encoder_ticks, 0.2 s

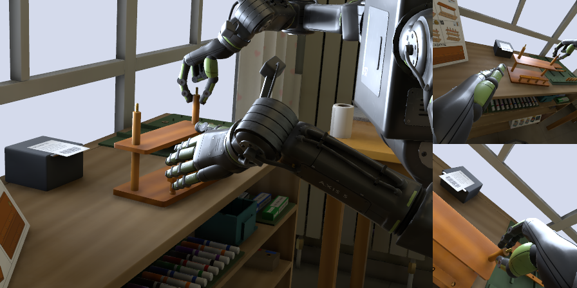R joints 81 67 -80 136 48 -93 87, 418 -264 170, 5 -3 -100, 94 -35 5, 14, tips 15 33 124, 23 61 125, 5 63 125, -10 43 56, -22 42 51. L joints -5 51 11 122 103 -72 21, 335 201 158, -34 -75 -57, -93 37 7, 28, tips 56 -104 74, 26 -141 100, 4 -153 102, -18 -145 97, -40 -123 85. Torso joints 383. Base. Camera 371 1247 469, 0 -97 -26, -100 -1 6
2968,2810,1136,3600,2598,993,3039,14,15,33,124,23,61,125,5,63,125,-10,43,56,-22,42,51,1987,2631,2175,3433,3219,1232,2285,28,56,-104,74,26,-141,100,4,-153,102,-18,-145,97,-40,-123,85,383,0,0,2048

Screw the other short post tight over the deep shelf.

2951,2926,1153,3578,2685,1261,2706,23,15,28,124,23,66,125,6,67,125,-10,41,61,-21,40,55,1988,2630,2174,3432,3219,1232,2285,28,56,-104,75,27,-144,96,4,-152,103,-18,-145,97,-40,-124,84,383,0,0,2048
